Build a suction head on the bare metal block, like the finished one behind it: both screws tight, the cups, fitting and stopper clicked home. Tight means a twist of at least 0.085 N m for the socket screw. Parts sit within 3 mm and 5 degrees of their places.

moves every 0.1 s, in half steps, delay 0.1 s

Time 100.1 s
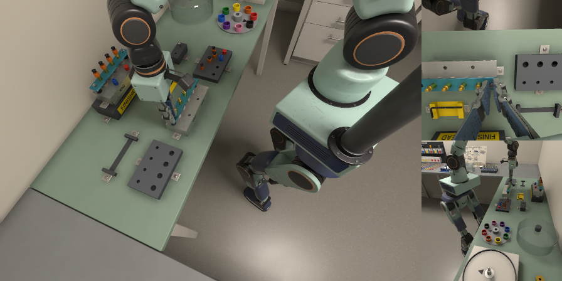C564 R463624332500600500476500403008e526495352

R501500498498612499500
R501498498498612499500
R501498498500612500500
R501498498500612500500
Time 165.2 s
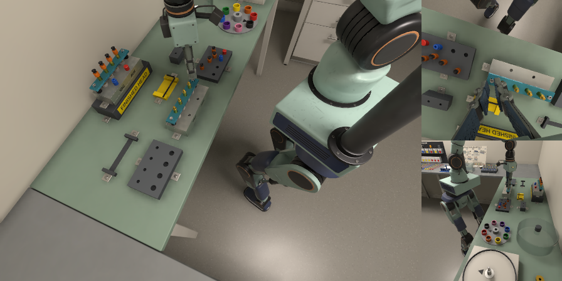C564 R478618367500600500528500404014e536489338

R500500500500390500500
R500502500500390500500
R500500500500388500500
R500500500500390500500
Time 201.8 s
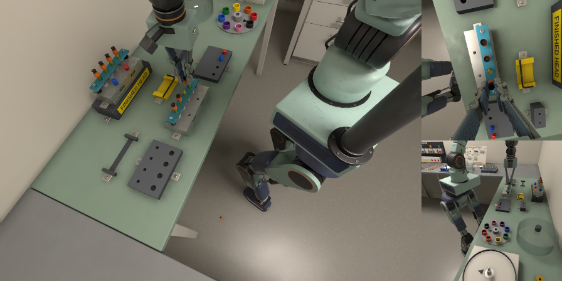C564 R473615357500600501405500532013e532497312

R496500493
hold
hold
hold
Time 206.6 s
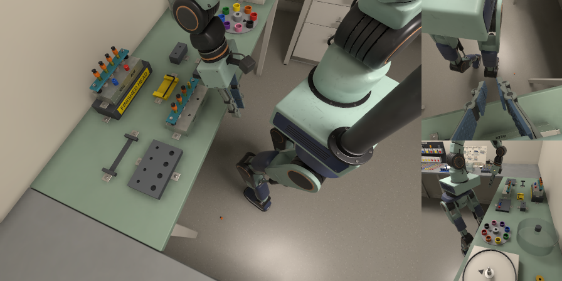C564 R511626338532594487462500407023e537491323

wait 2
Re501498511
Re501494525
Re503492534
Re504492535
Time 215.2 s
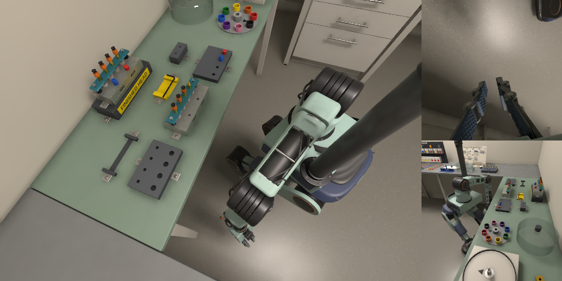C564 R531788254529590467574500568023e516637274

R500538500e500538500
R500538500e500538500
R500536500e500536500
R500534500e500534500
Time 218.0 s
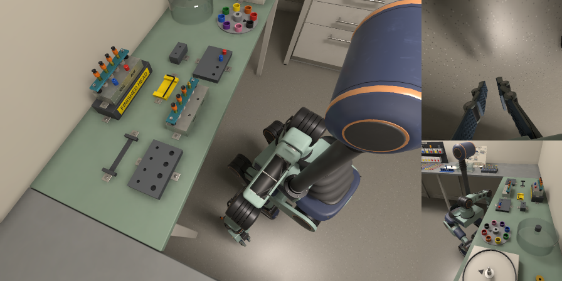C564 R530831254530590467574500568023e515680274

R439524559
R430526567
R425528572e474536540
R425528570
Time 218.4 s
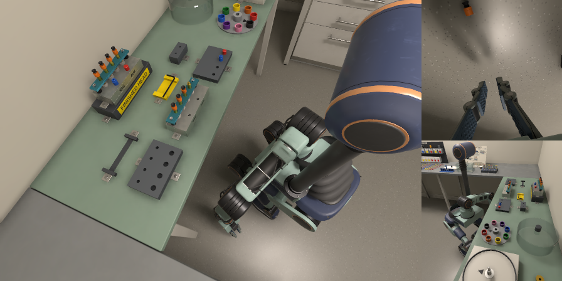C564 R517836267530590467574500568023e509685282

R425528572
R425530570502500501500
R442528556
R459524542
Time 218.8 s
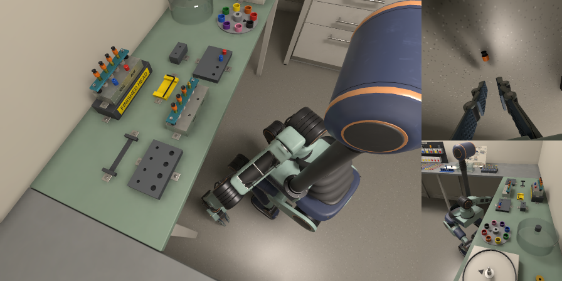C564 R501842282530590468573499568023e504694292

R479514523
hold
R498500499
hold
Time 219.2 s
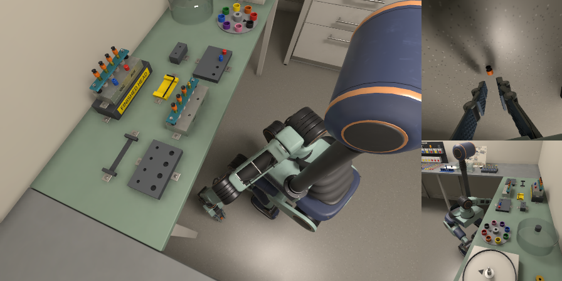C564 R497845286530590468574499568023e503699296

hold
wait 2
Re493498508
Re480494525
Re475490534
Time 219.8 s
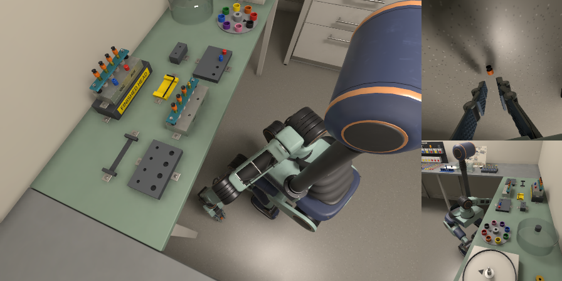C564 R497845286530590468573499568023e503698297

R498500501e475492536
R498506501e481500536
R498522506500498500500e493520531
R498534506
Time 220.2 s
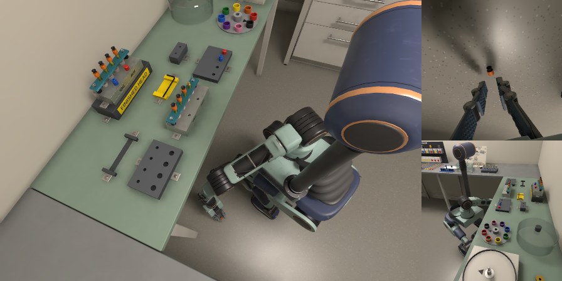C564 R497845286530590468574499568023e498697304

R501538504
R499530502
R499522502
R498514499
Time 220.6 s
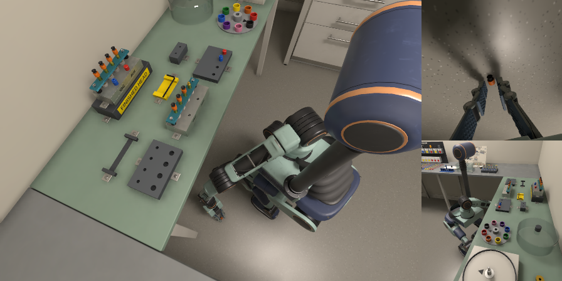C564 R497852287531590468573499569023e500705307

hold
hold
R500502500
R500500500499500502490
R500500500499500502490
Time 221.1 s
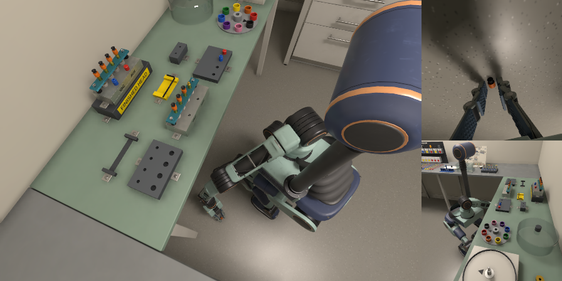C564 R497853287531590468573499569023e501706308

R500500500500500500477
hold
hold
hold
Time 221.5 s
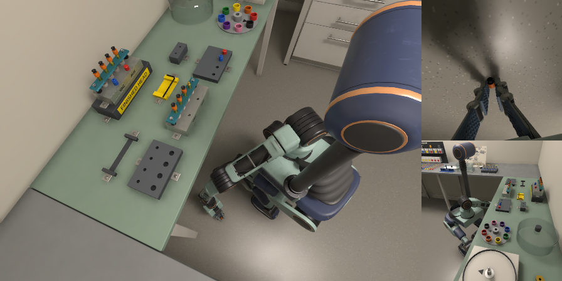C564 R497853287530590468573500569014e501706308

hold
hold
R501476498
R504452495
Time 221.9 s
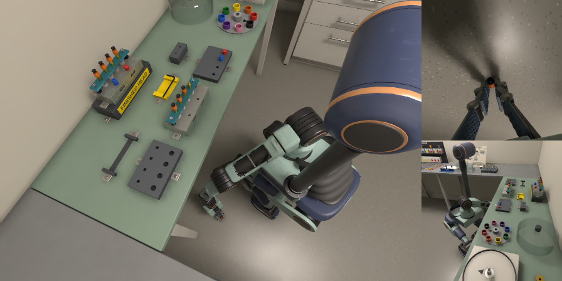C564 R497853287530590468573500569014e501706308

R518442480
R540446462
R558456444
R568468432
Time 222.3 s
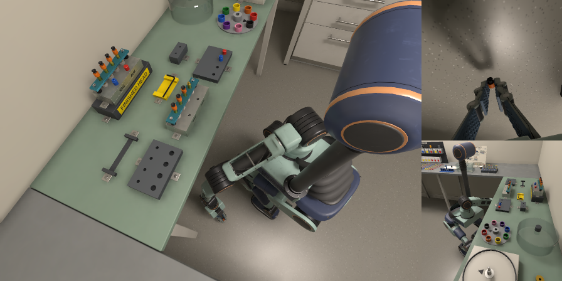C564 R501842283530590468573500568014e496693304

R576474426
R576474426
R576476426
R571476427
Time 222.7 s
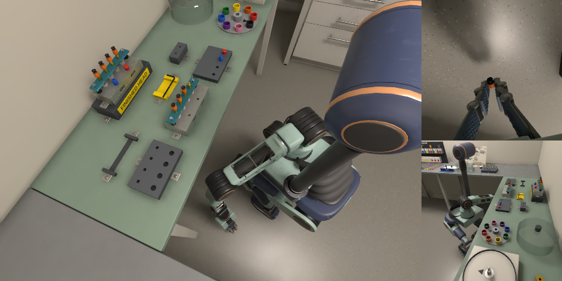C564 R517836268530590469573500569014e498685296

R561478443
R544482457e498494501
R524492476e496500507
R508498494e499502502
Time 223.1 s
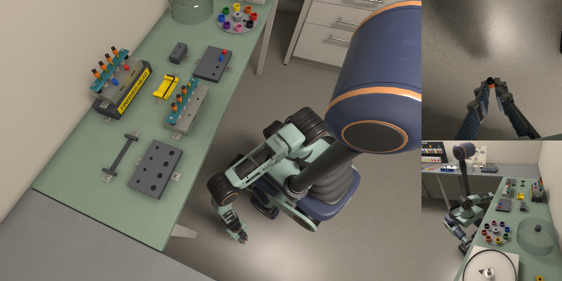C564 R530831255530590469573500569014e499682293

hold
hold
hold
hold
hold
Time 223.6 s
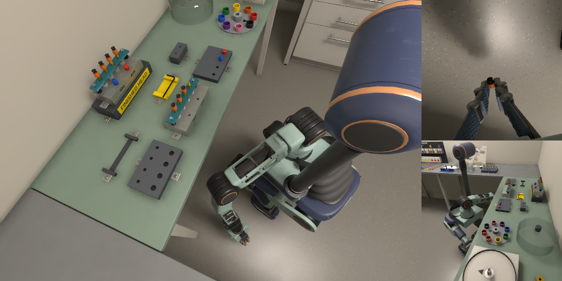C564 R531831254530590468573500569014e499682293

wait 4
R502500501
R505502504e511498482
R508504507501500498500e526496462
R508504507e542494441
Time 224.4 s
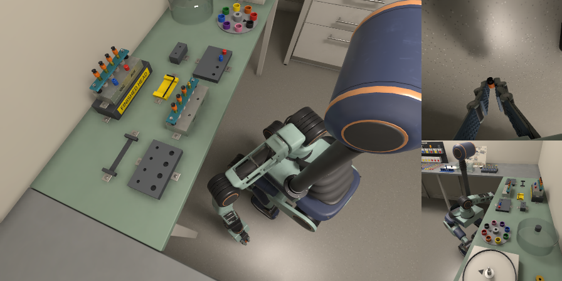C564 R532831254531590468573500569014e500682292

R503502503e550492435
R497498495e553492439
R492494491499500502500e543492454
R492494491e529494471
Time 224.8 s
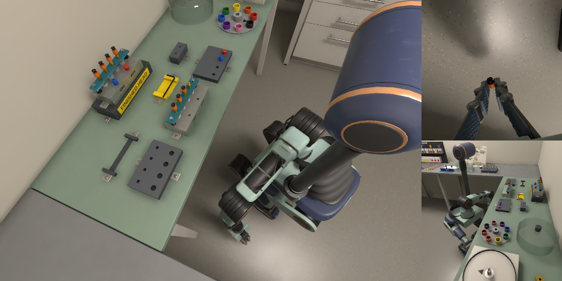C564 R532831254531590468573499569014e510681279

hold
hold
hold
hold
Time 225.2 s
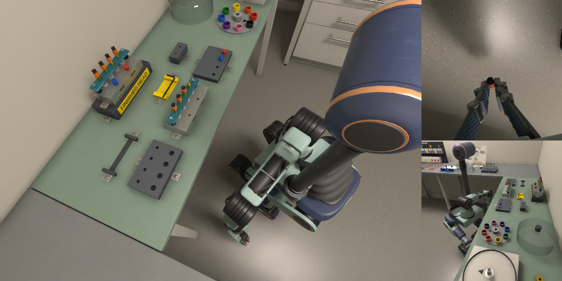C564 R531831254530590468573500569014e514680276

hold
R500496500
R500490500e500490500
R500482500e500482500
R500476500e500476500
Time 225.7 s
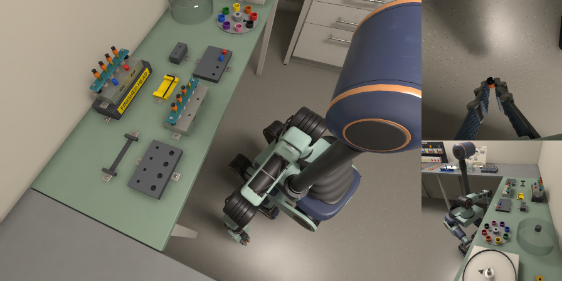C564 R531829254530590468573500569014e513679276

R500470500e500470500
R500462500e500462500
R500456500e500456500
R500452500e500452500
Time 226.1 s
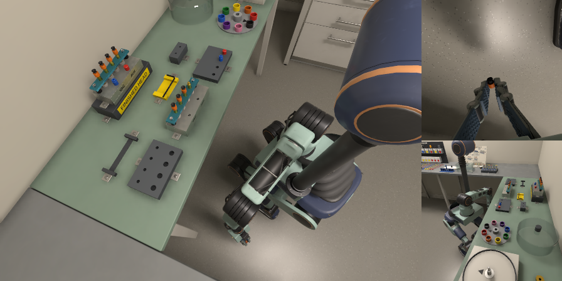C564 R531822254530590468573500569014e513672276

R500446500e498446499
R500452500e500452500
R500458500e500458500
R502460501e500460500
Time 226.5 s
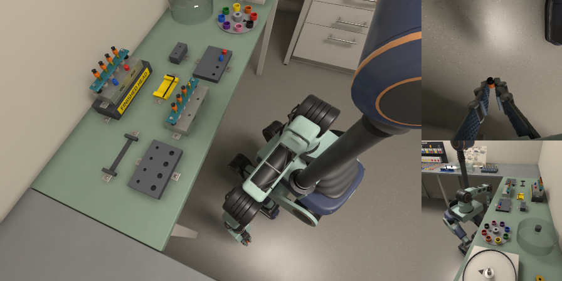C564 R531811254530590468573500569014e513661276

R500458500e500458500
R500458500e500458500
R500456500e500456500
R500456500e500456500
